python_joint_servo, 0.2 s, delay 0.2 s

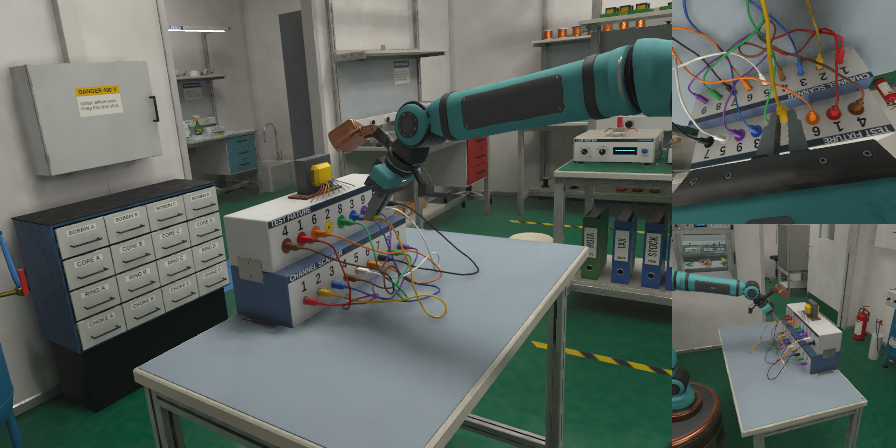R joints 3 -11 110 6 45 -9, 673 -21 207, 59 3 -81, -6 100 0, 12. Camera -41 804 481, 68 -68 -26, -72 -69 -9
arm.servo_j([0.059, -0.191, 1.923, 0.098, 0.783, -0.161])
arm.gripper.move(0.012)

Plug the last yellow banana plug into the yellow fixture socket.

arm.servo_j([0.057, -0.056, 1.855, 0.166, 0.719, -0.272])
arm.gripper.move(0.000)
